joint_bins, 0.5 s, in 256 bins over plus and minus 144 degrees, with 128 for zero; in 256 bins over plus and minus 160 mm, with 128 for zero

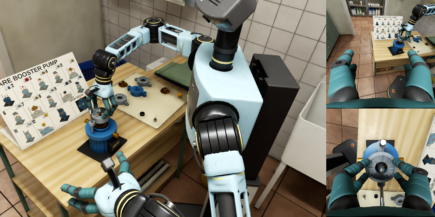R joints 87 50 -93 113 -95 75 -90, 455 -133 978, 10 16 -98, 89 -45 2, 47, tips 19 -30 130, 19 33 131, -19 39 131, -19 -36 130. L joints -20 40 66 132 -66 92 -116, 339 334 1182, 59 -68 -43, -73 -68 8, 112, tips 19 66 131, 19 -66 131, -19 -66 131, -19 66 131. Torso joints 745. Base. Camera 220 686 1670, -1 -78 -62, -100 -4 8

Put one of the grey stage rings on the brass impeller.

125 127 126 127 125 125 128 73 128 128 128 128 128 128 128 128 128 128 128 128 128 128 128 128 128 128 128 255 128 128 128 128 128 128 128 128 128 128 128 128 128 128 128 128
